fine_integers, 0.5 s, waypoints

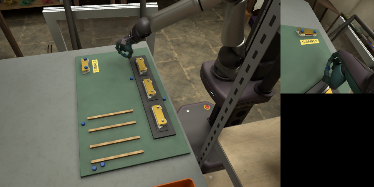R 537 -178 60, 1 0 -100, 59 -81 1, 3, tips 18 33 106, 19 60 108, 7 43 68, -10 41 60, -21 40 54. Base. Camera 655 669 737, -15 -65 -75, -97 23 1
53673,-17787,5973,29799,9737,82,317,1780,3333,10634,1864,5962,10800,662,4338,6765,-951,4105,6002,-2120,4014,5437,0,0,0

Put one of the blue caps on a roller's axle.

45202,-16165,5757,28429,13208,39,0,1815,3615,10542,1874,5767,10707,660,4339,6825,-961,4124,5987,-2090,4014,5431,-1,-1,0
